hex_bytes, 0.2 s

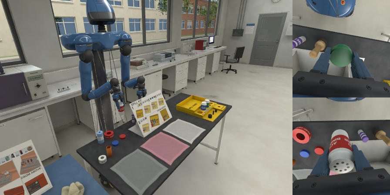R -243 636 1306, 18 98 -11, 53 0 85, 52. L -62 681 1505, 1 100 -1, 67 0 74, 50. Base. Camera 832, -1 39 92, 100 3 0

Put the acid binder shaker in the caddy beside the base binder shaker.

80080080080080080085180080080080080080092E7F9A96800
